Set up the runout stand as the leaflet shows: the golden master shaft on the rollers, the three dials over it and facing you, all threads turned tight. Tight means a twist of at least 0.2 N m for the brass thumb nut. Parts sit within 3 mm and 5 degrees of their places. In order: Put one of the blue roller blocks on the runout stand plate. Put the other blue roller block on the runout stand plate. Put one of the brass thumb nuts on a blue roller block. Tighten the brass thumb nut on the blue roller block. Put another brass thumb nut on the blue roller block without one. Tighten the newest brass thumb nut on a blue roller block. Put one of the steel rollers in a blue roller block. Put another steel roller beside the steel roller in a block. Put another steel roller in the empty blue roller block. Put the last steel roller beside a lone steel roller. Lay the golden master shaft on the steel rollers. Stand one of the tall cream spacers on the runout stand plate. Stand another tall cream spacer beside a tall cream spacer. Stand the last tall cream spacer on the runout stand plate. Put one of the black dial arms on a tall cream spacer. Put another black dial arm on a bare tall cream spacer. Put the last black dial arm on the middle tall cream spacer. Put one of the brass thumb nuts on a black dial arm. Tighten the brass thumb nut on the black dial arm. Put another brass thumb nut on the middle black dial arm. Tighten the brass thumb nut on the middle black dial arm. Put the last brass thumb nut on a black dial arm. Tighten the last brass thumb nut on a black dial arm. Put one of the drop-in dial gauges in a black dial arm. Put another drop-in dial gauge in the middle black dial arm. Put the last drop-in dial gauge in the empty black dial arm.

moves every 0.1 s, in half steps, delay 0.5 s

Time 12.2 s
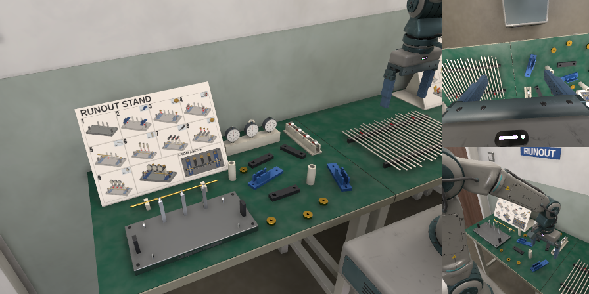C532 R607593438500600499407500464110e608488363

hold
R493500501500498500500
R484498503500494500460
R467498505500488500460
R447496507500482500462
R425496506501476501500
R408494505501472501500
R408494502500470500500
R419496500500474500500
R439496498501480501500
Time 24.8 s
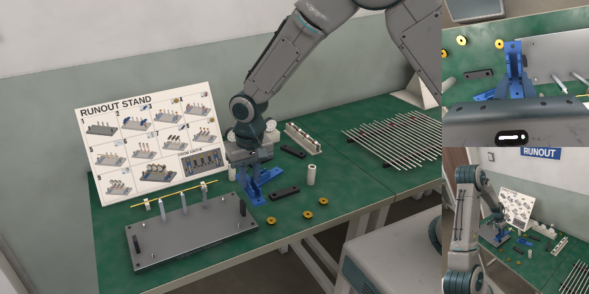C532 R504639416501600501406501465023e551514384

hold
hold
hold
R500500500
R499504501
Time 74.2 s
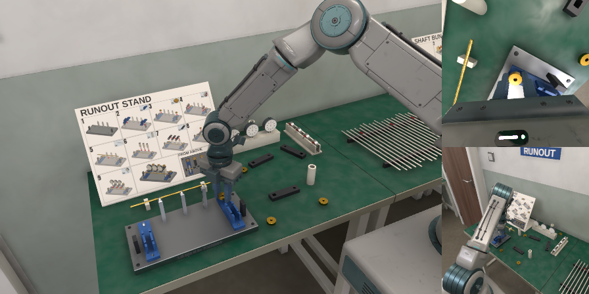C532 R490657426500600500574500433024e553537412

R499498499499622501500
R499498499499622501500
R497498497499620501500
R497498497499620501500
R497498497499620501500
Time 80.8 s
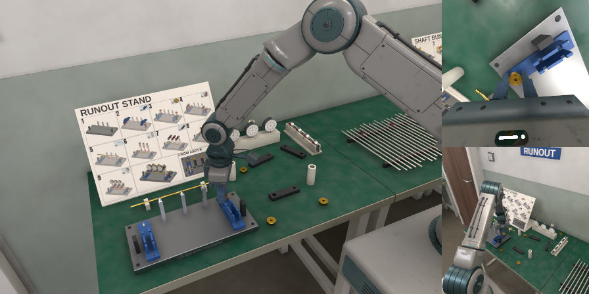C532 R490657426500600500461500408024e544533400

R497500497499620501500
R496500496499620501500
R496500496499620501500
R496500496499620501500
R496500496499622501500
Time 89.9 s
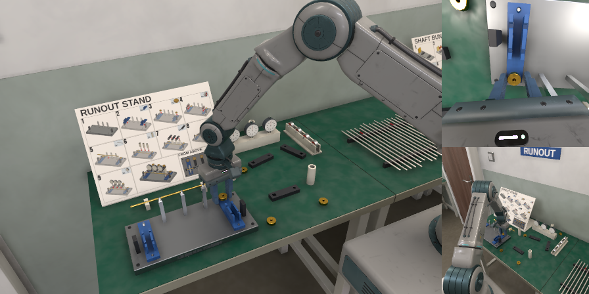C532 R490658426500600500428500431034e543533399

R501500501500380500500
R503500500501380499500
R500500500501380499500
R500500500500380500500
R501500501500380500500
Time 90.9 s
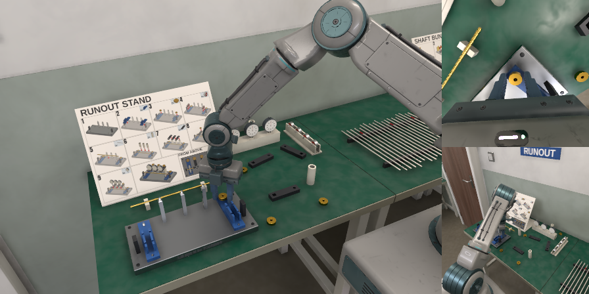C532 R490658426500600500597500476034e555540417

hold
hold
hold
R500500500500552500500
R500500500500602500500
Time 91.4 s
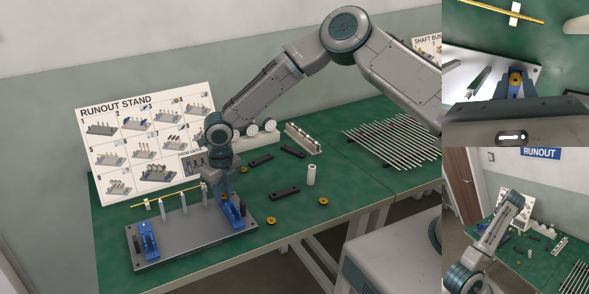C532 R490658426500600500573500568024e561546424

R500500500500620500500
R500500500500620500500
R500500500500620500500
R500500500500620500500
R500500500500620500500
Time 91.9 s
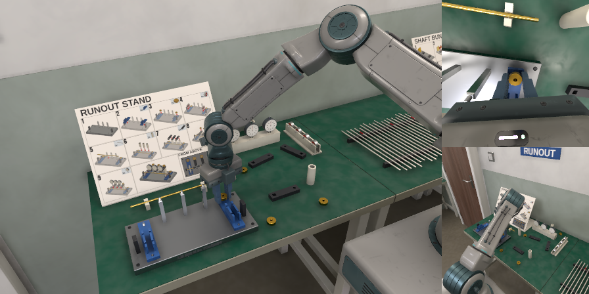C532 R490658426500600500588500548024e560545423

R500500500500622500500
R499500499500622500500
R499500499500620500500
R499500499500620500500
R499500499499620501500
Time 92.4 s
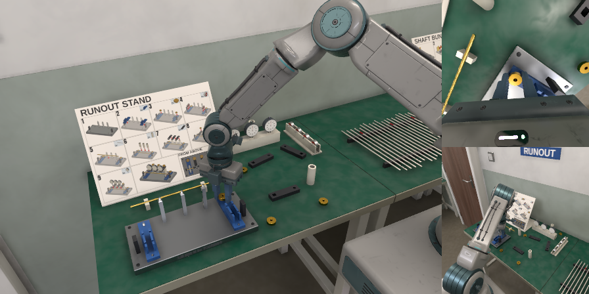C532 R490658426500600500575500434024e553538413

R499500499499620501500
R499500499500620500500
R499500499499622501500
R497500497499622501500e479496468
R497500497499620501500
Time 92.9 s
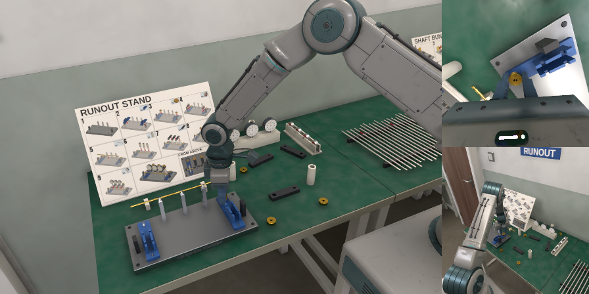C532 R490658426500600500472500404024e546534403

R497500497499620501500
R497500497499620501500
R500500500500474500500
hold
R500500503500462500500
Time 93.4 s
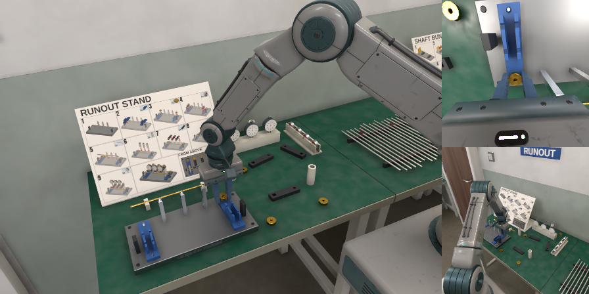C532 R490658426500600500401500484024e539533393

hold
R499500501
R500500503500510500500
R500500503500552500500
R499500501500592500500
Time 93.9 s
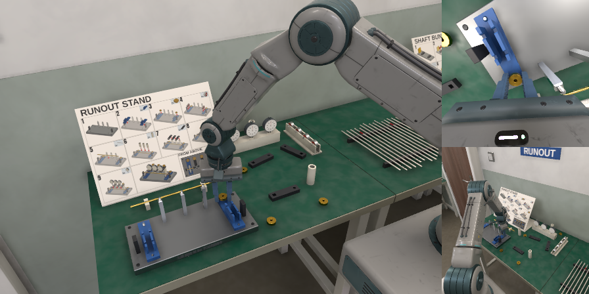C532 R490658426501600500400501495024e538533392

R499500501500612500500
R500500500501610501500
R500500500501584501500
R499500499500552500510
R500500500499524501509
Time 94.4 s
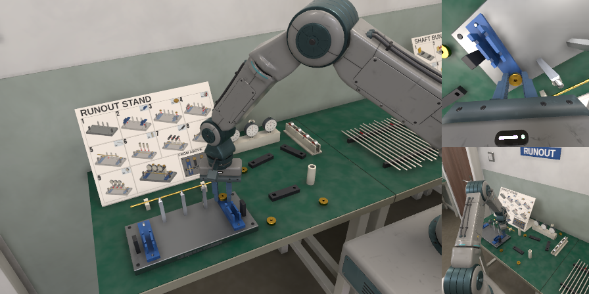C532 R490658426501600500405501530024e536534389

hold
R501500501500500500500
hold
hold
hold
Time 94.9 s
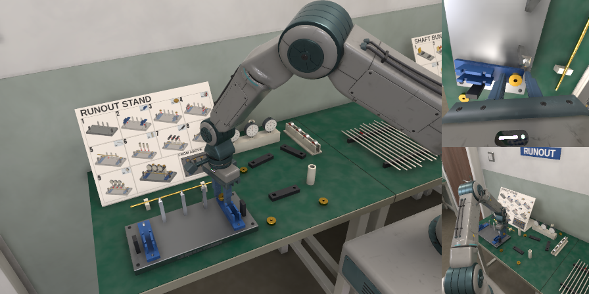C532 R490658426500600500442500582034e533535383

R500494500
R501484499
R506468500500496500500
R514456501500492500506
R534454499500480500500
R555462499500466500500
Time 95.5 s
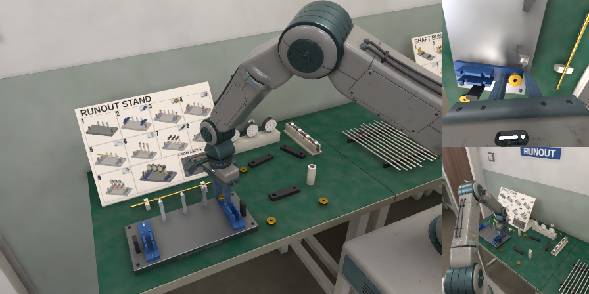C532 R490658426500600500442500582034e533535383

R579478499500450500500
R596494497501438499500
R608504498501432499500
R611506498500430500500
R611508498499430499500
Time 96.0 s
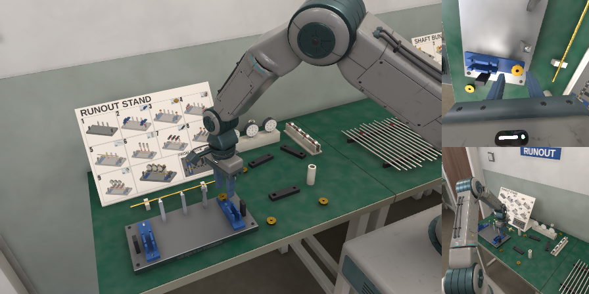C532 R495648426500600500434500575040e540525382

R612508497500430497500
R612508497501430499500
R611508498500430500500
R608510498499432499500
R601514499500436497500
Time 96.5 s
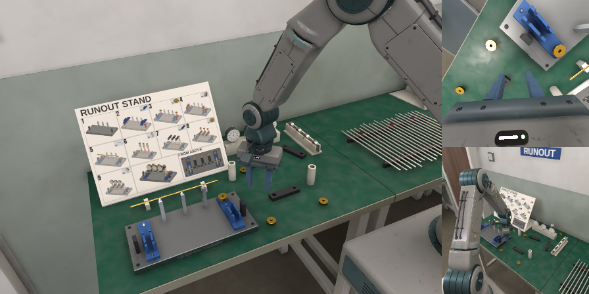C532 R519647425500600501405500531040e553515389

R582520499501448499500
R558524499500462500500
R534522499499478499500
R516516499500490497500
R506510500
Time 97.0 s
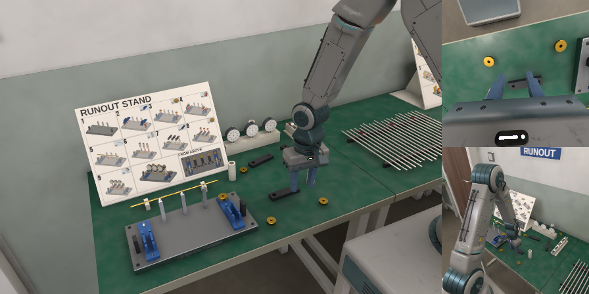C532 R551650424500600500408500462040e574509400

R500504500500500500500
hold
hold
R499508501
R499520501
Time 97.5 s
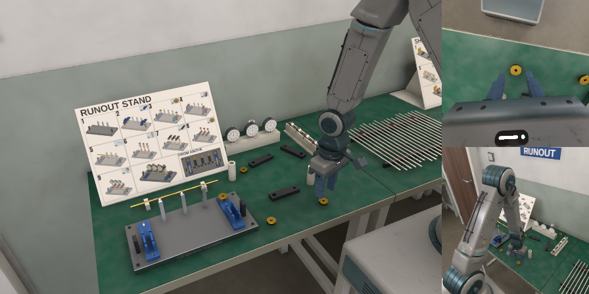C532 R562655424500600500420500440040e578511405

R499532501
R500540500
R499532499
R499520499
R500508500501502501500
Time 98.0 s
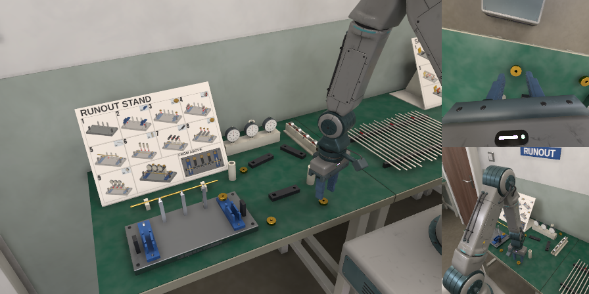C532 R562656424500600500420500440040e576513407

hold
hold
R500500500500500500460
hold
hold
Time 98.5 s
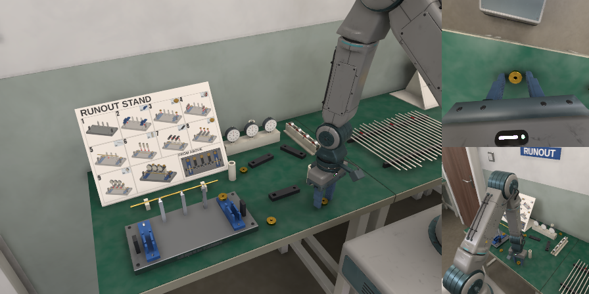C532 R562664424500600500420500440040e572518411

hold
hold
hold
R500494500
R500484500
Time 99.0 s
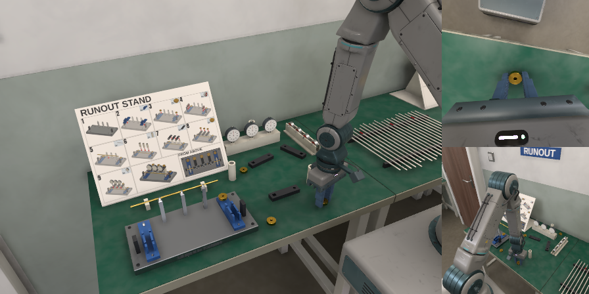C532 R562664424500600500420500440025e572518411

R501466499
R500448497500498500500
R489438494500486500500
R475438487499472499500
R457452479499454499500
R441470473500436500500
R428488468500420500500
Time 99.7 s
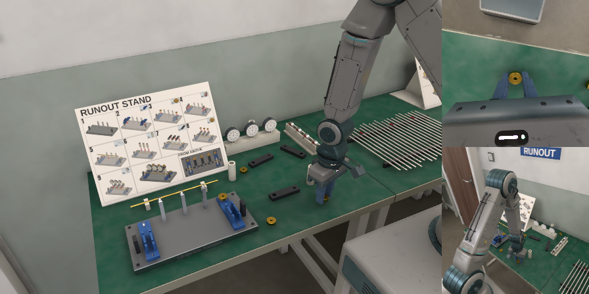C532 R562657424500600501420500440025e576513406

R420496461500412500500
R419500460500410500500
R417500461500410500500
R417500461500408500500
R419500460500408500500e475524517
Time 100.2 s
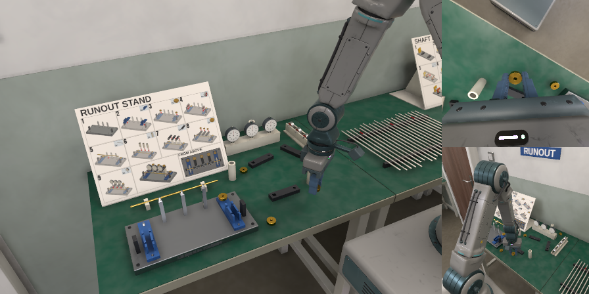C532 R549647418500600500458500409025e577506398

R419500460500410500500
R417502461500410500500
R419502460500410500500
R419500460500408500500
R419500460500408500500
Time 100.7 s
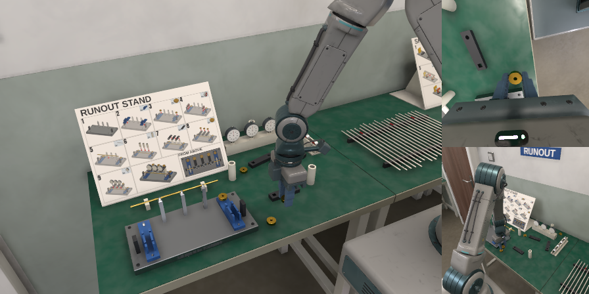C532 R527647407500600500541500409025e570511400

R417500461501410501500
R417500461501410501500
R419500460500408500500
R420500461500408500500
R420500461499410501500
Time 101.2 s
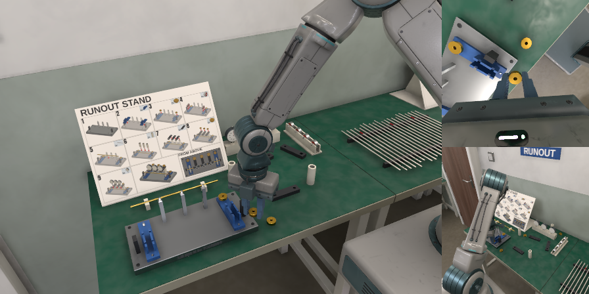C532 R505647397501600500596499471025e561521405

R423504462499412501500
R426508465500416500500
R439514471501432501500
R457518479501452501500
R477518489501472501500
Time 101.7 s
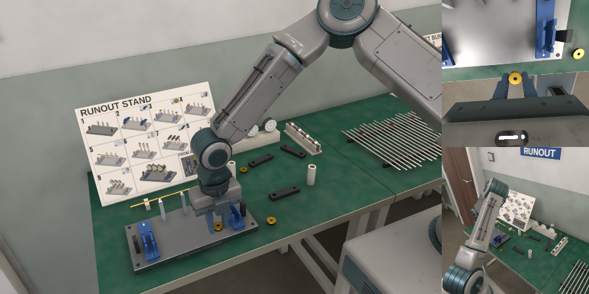C532 R485647387501600500589500545025e552531408

R490516495500488500500
R496510498499496501500
hold
hold
hold
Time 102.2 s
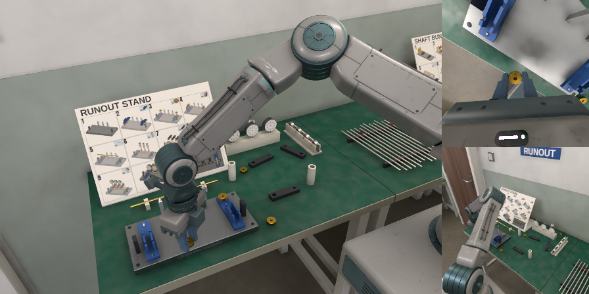C532 R469651380500600500545500589025e540547406

B504500500
B517500500
R501500501 B533500500
B545500499
B548500499
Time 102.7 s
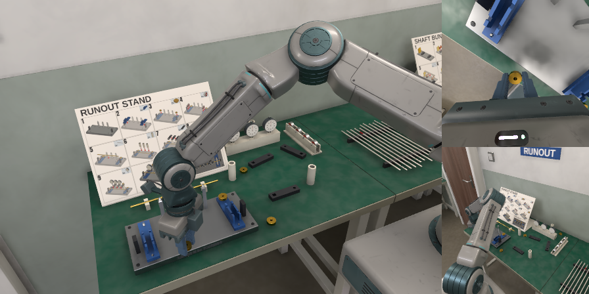C532 R468652379500600500543500590025e540548406

B543500499
B531500500
B514500500
hold
hold
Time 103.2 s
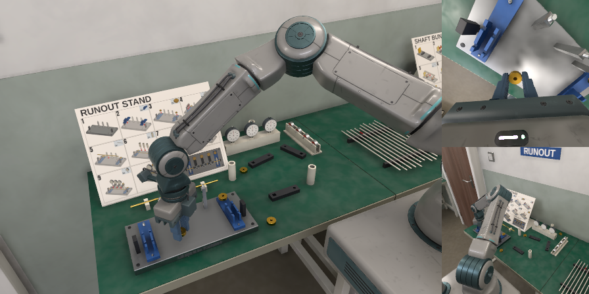C532 R462652396500600500544500590025e533548423

hold
hold
hold
hold
R497488500
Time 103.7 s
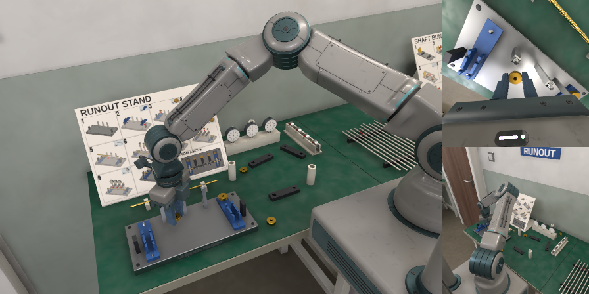C532 R460652403500600500544500590025e531548430

R494474500
R490448501
R486428502
R477410502
R469404501
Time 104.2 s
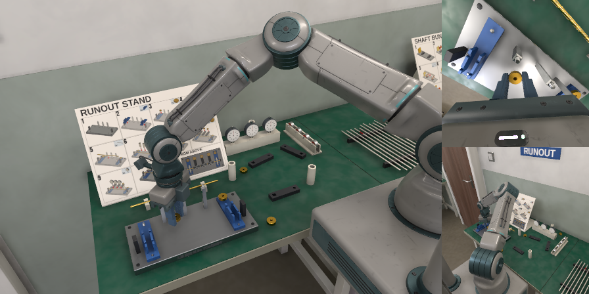C532 R459652403500600500544500590025e531547430

R459420502
R452450503
R449496506
R449538506
R456576505
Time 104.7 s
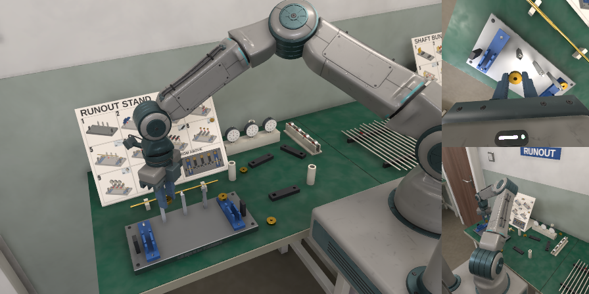C532 R454632403500600500544500590025e533540427

R466594504
R477592504
R484576503e479556497
R493552501
R497532500
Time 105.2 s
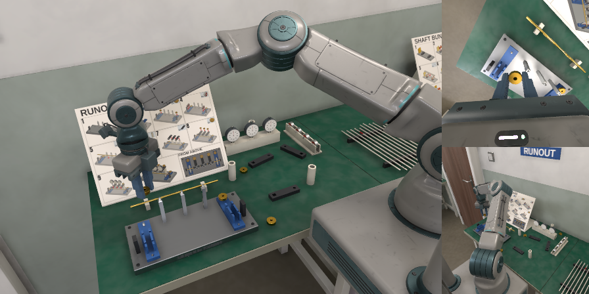C532 R441634404500600500544500590025e524549422

R500514500
hold
hold
hold
hold
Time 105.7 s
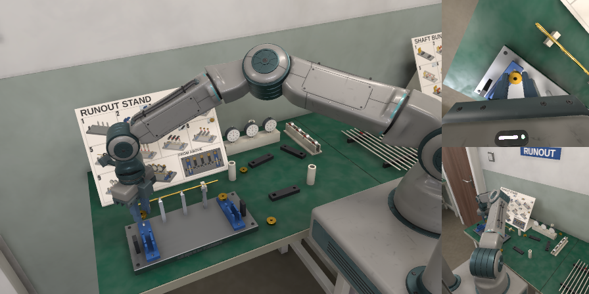C532 R437652405500600500544500590025e519562420

R500500500
R499504499
R499506496500498500500
R499508499
R500510500
R500510500
R500510500
R500510500
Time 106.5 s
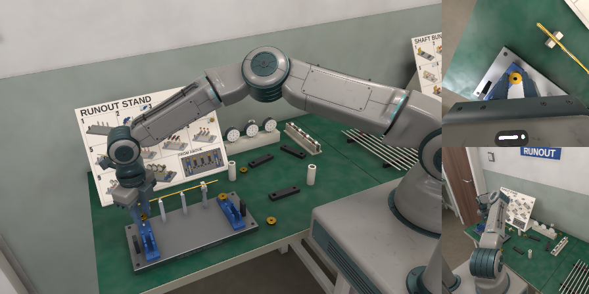C532 R437653404500600500543500590025e518563420

hold
R500496500
hold
hold
hold
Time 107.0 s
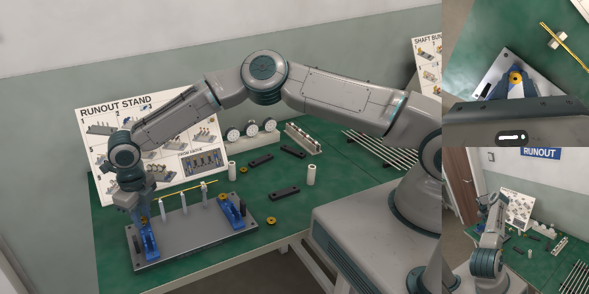C532 R437655404500600500543500590025e518564420

hold
hold
R501500501500550500500
R501500501500600500500
R500500500500620500500
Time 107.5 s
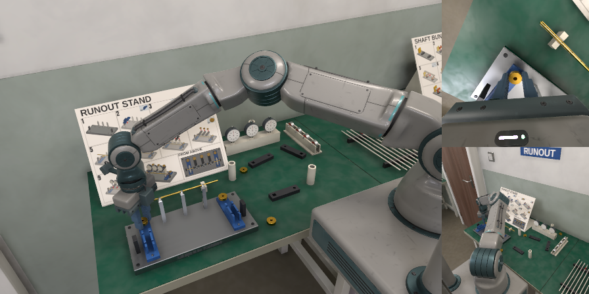C532 R437655404500600500543500590025e518564420

R500500500500620500500
R500500500500620500500
R500500500500620500500e497488484
R500498500500622500500
R500498500499622501500
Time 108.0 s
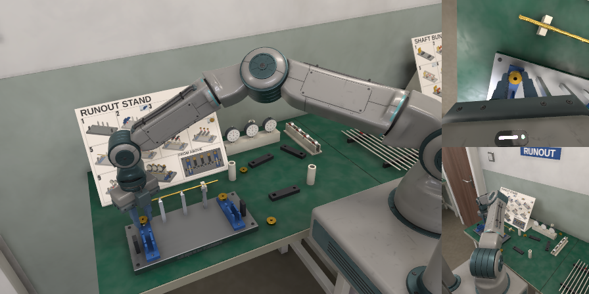C532 R437655405500600500579500561025e517562418

R500498500499620501500
R500500500500620500500
R501500499500620500500
R501498499499620501500
R500498500499622501500
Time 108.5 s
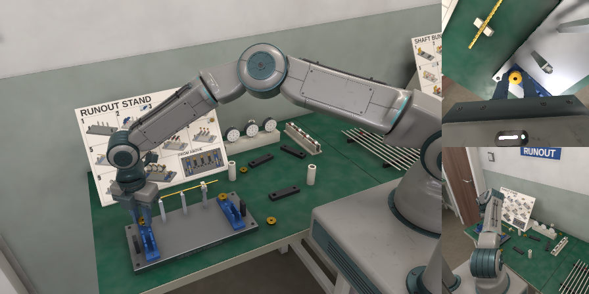C532 R437655405500600500584500445025e516557412

R500500500497622500500
R500500500497620500500
R501500499499620501500e494492478
R501500499500620500500
R501500499499620499500
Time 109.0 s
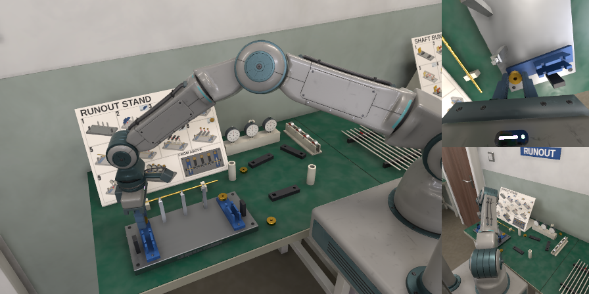C532 R437655405500600501487500401025e514553405

R500500497499620501500
R500500497499622501500
R500500497499622501500
R500500497497620500500
R500502500499620501500
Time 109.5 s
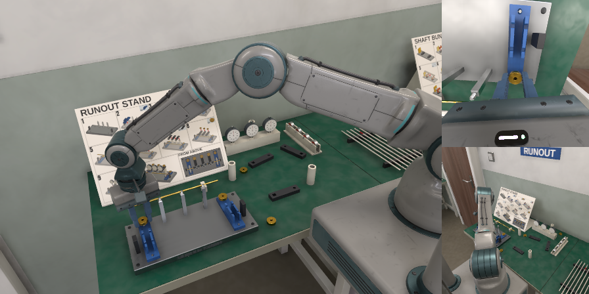C532 R437655405500600500405500469025e512551398

R500502500500614500510
R500502500500572500509
R499500501500526500500
hold
R500498500500490500500
